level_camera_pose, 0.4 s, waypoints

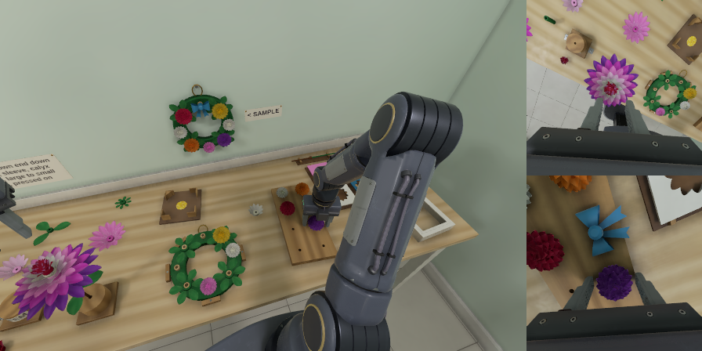R 181 686 445, 0 100 0, 100 0 -4, 67. L -458 380 213, 0 100 0, 77 0 63, 36. Base. Camera 723, 0 72 70, 100 0 0
R545671361500600500600500496067 L385595303500600500577500563036 B500500500

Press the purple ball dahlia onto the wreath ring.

R545671361499600500600501496042 L385595303500600500577500564036
